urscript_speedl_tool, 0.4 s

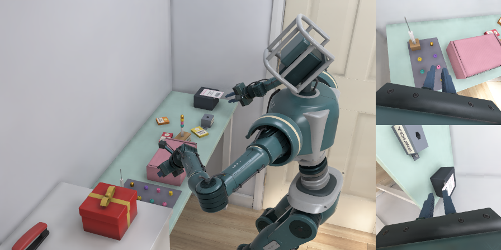R 216 1113 2065, -64 54 55, -50 -83 24, 22. L -99 1086 1400, -46 76 46, 72 1 70, 16. Base. Camera 1222, 0 53 85, 100 0 0

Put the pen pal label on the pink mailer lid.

speedl(in_tool([-0.086, 0.007, 0.109, -0.19, -0.07, 0.00]), a=5) # right
rq_move(205) # right
speedl(in_tool([0.000, 0.000, 0.000, 0.00, 0.00, 0.00]), a=5) # left
rq_move(218) # left
set_base([0.000, 0.000, 0.000])
